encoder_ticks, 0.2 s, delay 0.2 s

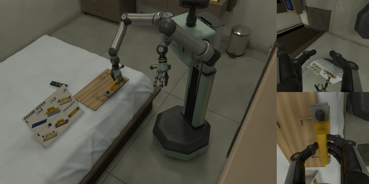R joints 79 57 -122 91 -48 -9 8, 464 -409 137, 3 -3 -100, -41 91 -4, 20, tips 0 -20 144, 23 18 146, 0 18 146, -23 19 146. L joints 133 -12 -109 136 -76 28 -102, 312 112 461, 24 55 -80, -76 -40 -51, 36, tips 0 28 145, 23 -101 131, 0 -26 146, -23 -102 129. Torso joints 740. Base. Camera 998 1130 1648, -30 -63 -72, -88 46 -3
2949,2698,661,3078,1499,1949,2142,20,0,-20,144,23,18,146,0,18,146,-23,19,146,3563,1906,807,3595,1183,2368,886,36,0,28,145,23,-101,131,0,-26,146,-23,-102,129,740,0,0,2048

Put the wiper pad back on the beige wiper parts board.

2949,2696,661,3072,1500,1944,2139,5,0,4,134,23,6,142,0,4,141,-23,5,142,3563,1906,807,3595,1183,2368,886,36,0,28,145,23,-103,128,0,-26,146,-23,-102,129,740,0,0,2048
